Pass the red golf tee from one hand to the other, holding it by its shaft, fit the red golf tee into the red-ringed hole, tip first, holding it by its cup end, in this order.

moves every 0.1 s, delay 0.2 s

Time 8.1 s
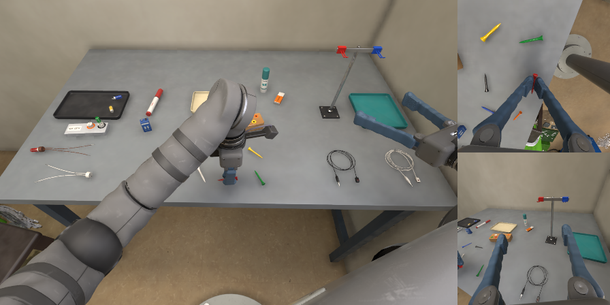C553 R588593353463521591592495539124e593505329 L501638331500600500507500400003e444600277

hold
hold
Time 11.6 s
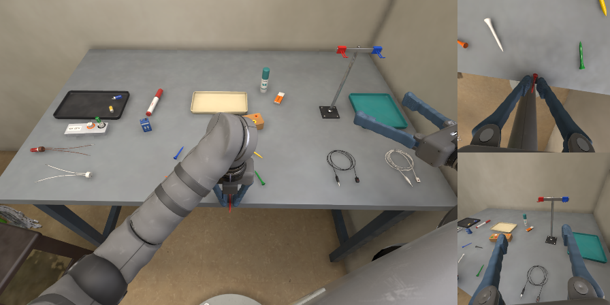C553 R588593353463521591592495539124e593505329 L501646320500600500600500499014e446612266

L500498498514500499500
L500499497517500499500
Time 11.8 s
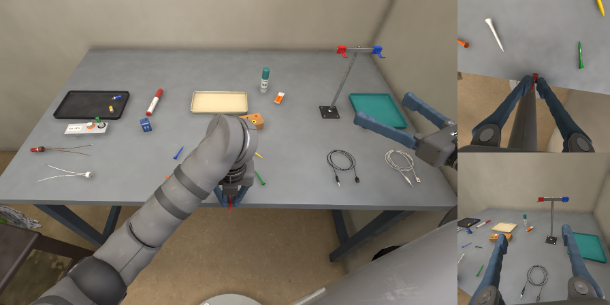C553 R588593353463521591592495539124e593505329 L501646320500600506600500499014e445614264

L499500497519500500500e498523466
L500500497521500500500e497523464
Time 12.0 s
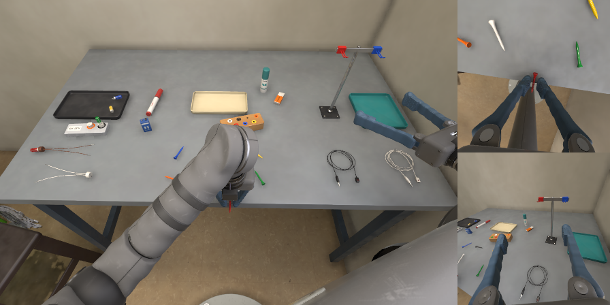C553 R588593353463521590592495539124e593505329 L501646319501599516600500498014e445618259

L500501497521500500500
L500501497522500500500
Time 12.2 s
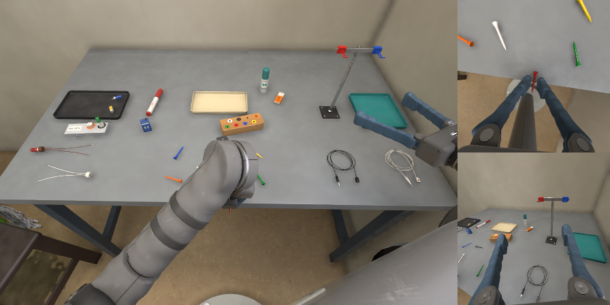C553 R588593353463521590592495539124e593505329 L501646319500597524600500498014e445620256

L500502497522499500500
L499501497522499500500
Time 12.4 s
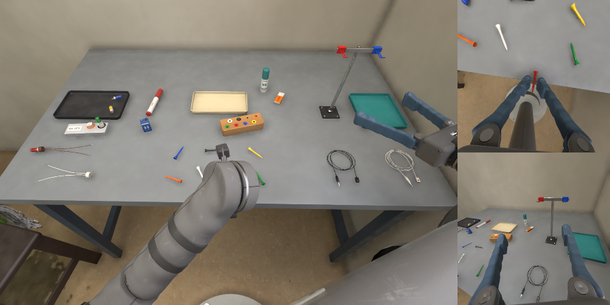C553 R588593353463521590592495539124e593505329 L501646318501593537600500498014e444624249

L500500497522500500500
L500501497521500500500
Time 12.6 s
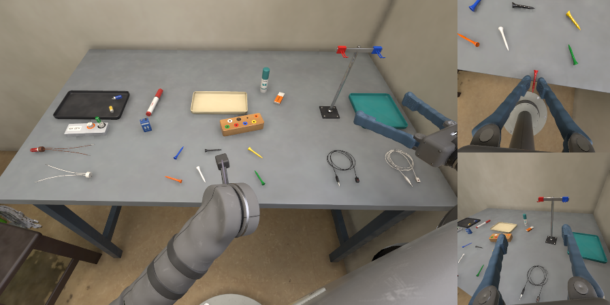C553 R588593353463521590592495539124e593505329 L501646318500587549600500499014e445628241

L500502498521500500500
L500503500519500499500
